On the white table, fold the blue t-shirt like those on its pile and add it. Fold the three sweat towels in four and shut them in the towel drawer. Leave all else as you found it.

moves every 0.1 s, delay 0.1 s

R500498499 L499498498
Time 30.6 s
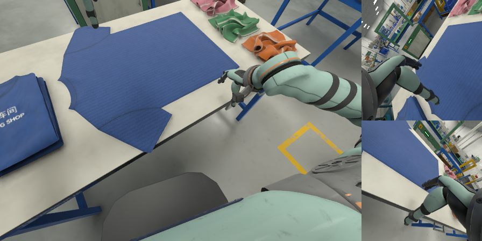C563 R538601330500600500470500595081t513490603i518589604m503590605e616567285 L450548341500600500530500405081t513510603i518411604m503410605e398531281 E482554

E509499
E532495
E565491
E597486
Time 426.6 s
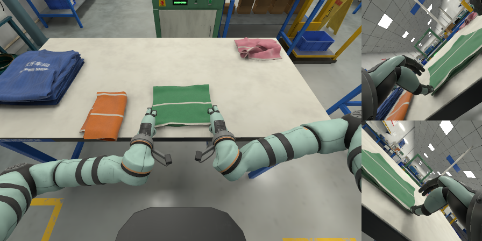C555 R522613330497579561495439579040t513513605i518565606m503565605e596566293 L470612327501580560498560420041t513488605i518434605m503435605e395598273 E500546

R512485498491489499500 L505484500489503500500
R513484498491488499500e521452490 L506483500489504501500
R513485498491488498500e519454487 L506483500490504501500e508494513
R513486499492489497500 L505484500490503501500e508493513
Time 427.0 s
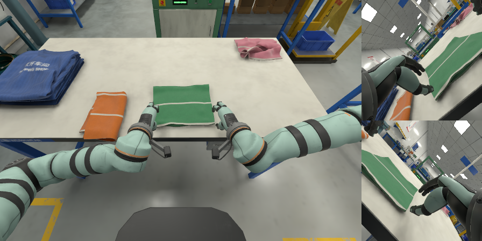C555 R526608329489586550481449584040t513513605i518565606m503566605e603550290 L472607327503588547494547412041t513488605i518434605m503435605e397597276 E500546

R512485498492489497500 L505484500490503501500
R513485498492488497500 L504484500491503501500
R513486499492488497500 L504484500491503501500
R513487499493488497500 L504485500491503501500
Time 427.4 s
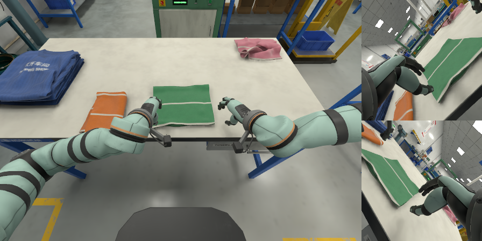C555 R533602328486592535462462584040t513513605i518565606m503566605e612532278 L475600327504595531488531406041t513488605i518434605m503435605e403594282 E500546

R512488499493489497500 L504486501492502501500
R511488499494490498500 L503487501493502501500
R509490499495492498500 L502490499495502501500
R505493499496495499500 L501492499497501500500
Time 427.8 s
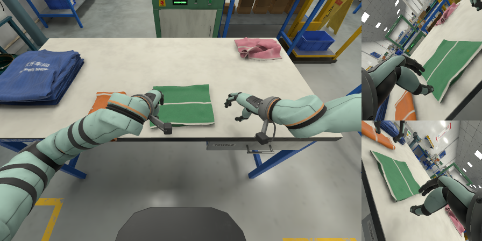C555 R538598328485596525448471580040t513513605i518565606m503566605e615525271 L476595327503598520484521403041t513488605i518434605m503435605e406592286 E500546

R502496499 L500495499498500500500
hold
hold
hold
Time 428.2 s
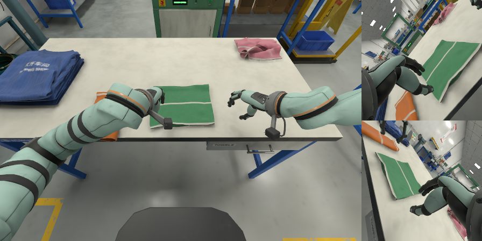C555 R539596327485597521445474579040t513513605i518565606m503566605e615523269 L477593327503598517484517403041t513488605i518434605m503435605e407591288 E500546

R499498499
B504499500
B514497500
B527493500
B539490501
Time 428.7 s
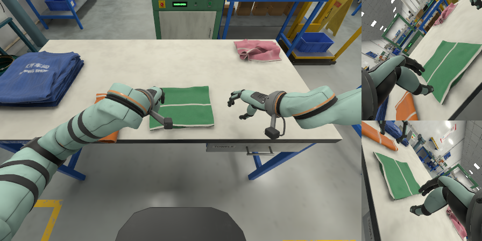C555 R539596329485596522445473579040t513513605i518565606m503566605e615523271 L477593328503598518484518403041t513488605i518434605m503435605e407591289 E500546

B548488501
B552486500
B552486500
B547488501
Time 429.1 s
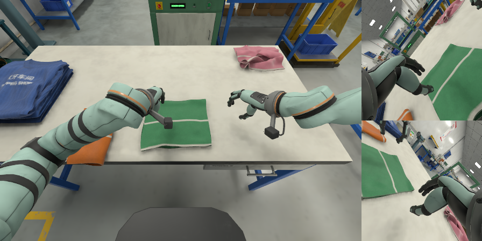C556 R539597328485597521445474579040t513513605i518565606m503566605e614522266 L477594327503599517484517403041t513488605i518434605m503435605e406591284 E500546

B538490501
B525493500
B511497500
hold
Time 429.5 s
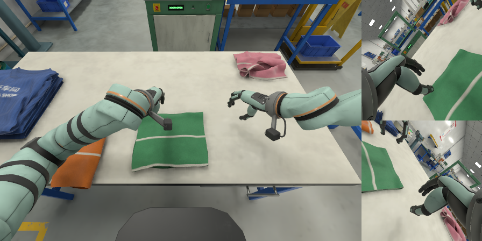C556 R539597326484597521445474579040t513513605i518565606m503566605e615522266 L476594326503599517483517403041t513488605i518434605m503435605e407591285 E500546

hold
hold
hold
hold
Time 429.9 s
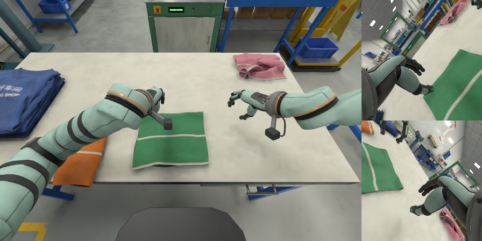C555 R539596328485596521445474579040t513513605i518565606m503566605e615523270 L477593327503598517484518403041t513488605i518434605m503435605e408591288 E500546

hold
hold
hold
hold
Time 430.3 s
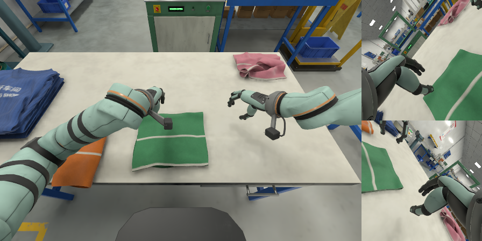C555 R539596327485597521445474579040t513513605i518565606m503566605e615522269 L477593327503598517484517403041t513488605i518434605m503435605e407591288 E500546

R498499499501497500500t500499500i500502500m500502500 L503500502498501500500t500499500i500501500
R496500499501495501500t500493500i500507500m500507500 L508501505495502501500
R494502498501492502500t500488500i500513500m500513500 L513501507493503502500
R492502497502489503500t500483500i500516500m500516500 L516502510491504502500
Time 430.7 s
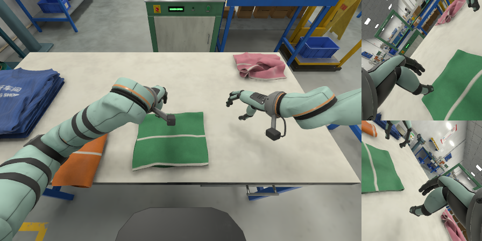C555 R538597327482596521441472576047t513510605i518569606m503569605e615523269 L479594329502599512481512403040t513487605i518435605m503435605e409590289 E500546

R491503497503487503500t500485500m500514500 L518505512490504503500
R489504497503486503500i500508499 L519506512489504503500
R489504497503486503500i500504499 L520507512488505503500
R489505496503485504500 L520507512488505502500
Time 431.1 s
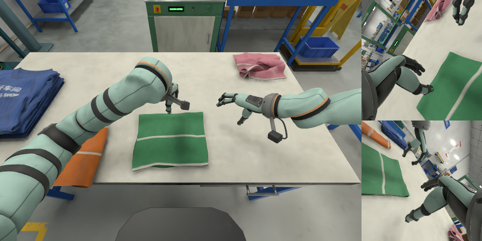C555 R533599326474594520428467561078t513494604i518584605m503585606e616527271 L487597334497600495475494403039t513487605i518435605m503435605e417586295 E500546

R489505496503485504500 L519507511488505502500
R489505496503486503500 L519508511489505503500
R488506496503486503500 L518509511489504503500
R488506496502485504500 L517510511489504503500
